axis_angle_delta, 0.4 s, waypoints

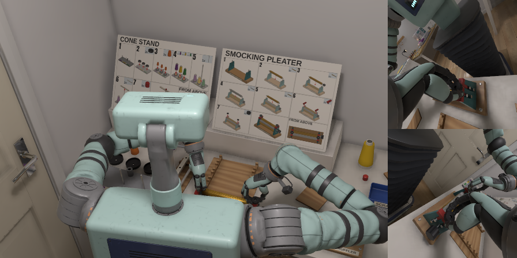R 373 -149 911, 0 0 -100, -2 100 0, 17, tips 8 24 103, 21 52 104, 4 55 105. L 412 38 912, 0 0 -100, 86 51 0, 17, tips 16 -23 104, 21 -53 105, 5 -52 105. Base. Camera -598 -271 1998, 75 22 -63, 22 -97 -9

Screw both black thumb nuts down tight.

right rotation: 0.00 0.02 -1.00 5.8; gripper: 0.2; thumb: 1.2 2.4 -1.0; index: -0.3 -1.0 -0.4; middle: 0.0 -1.3 -0.6
left rotation: 0.00 0.03 -1.00 6.3; gripper: 0.3; thumb: -0.3 -2.6 -1.0; index: -0.3 1.5 -0.5; middle: -0.1 1.1 -0.5
base: 0.0 0.0 0.0
